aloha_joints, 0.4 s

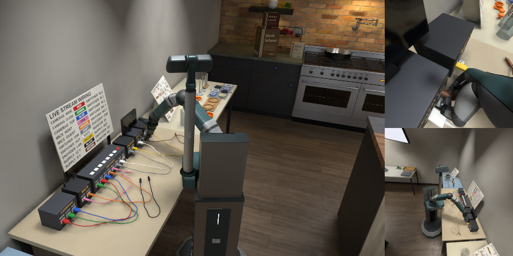R joints -44 49 87 23 76, 493 473 882, -30 53 -80, 82 -28 -50, 0, tips 17 35 105, 19 56 107, 6 45 63. Torso joints 647. Base. Camera -1432 241 2043, 88 -5 -48, -4 -100 3
[-0.773, 0.847, 1.526, 0.406, 1.335, 0.00, 0.017, 0.035, 0.105, 0.019, 0.056, 0.107, 0.006, 0.045, 0.063, 0.647, 0.000, 0.000, 0.000]

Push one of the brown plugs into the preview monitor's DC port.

[-0.770, 0.844, 1.529, 0.403, 1.326, 0.05, 0.016, 0.031, 0.107, 0.018, 0.059, 0.108, 0.006, 0.045, 0.063, 0.647, 0.000, 0.000, 0.001]
